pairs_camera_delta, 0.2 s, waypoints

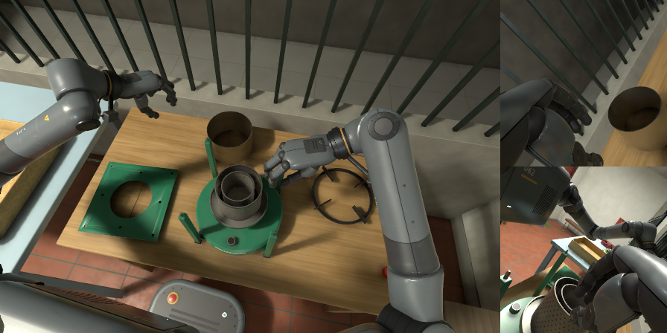R 67 32 577, -39 53 75, -92 -16 -36, 12, tips 16 33 123, 25 62 124, 6 62 125, -13 40 63. L -233 -162 697, 16 35 92, -70 70 -14, 38, tips 17 -17 124, 26 -71 125, 6 -72 125, -13 -41 67. Base. Camera 1520, 1 -49 -87

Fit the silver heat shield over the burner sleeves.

R: position x=+49 y=+21 z=-26 rotation rx=+0.3 ry=+2.1 rz=+0.2 grip=+13 thumb thumb_x=+0 thumb_y=-8 thumb_z=+0 index index_x=+1 index_y=+6 index_z=+0 middle middle_x=+0 middle_y=+6 middle_z=+0 ring ring_x=+0 ring_y=+0 ring_z=+2 | L: position x=+40 y=+15 z=+34 rotation rx=+3.5 ry=+6.0 rz=+3.0 grip=-5 thumb thumb_x=+0 thumb_y=-6 thumb_z=-1 index index_x=+0 index_y=+3 index_z=+0 middle middle_x=+0 middle_y=+3 middle_z=-1 ring ring_x=+0 ring_y=+0 ring_z=+0 | base forward=+0 left=+0 turn_left=+0.0
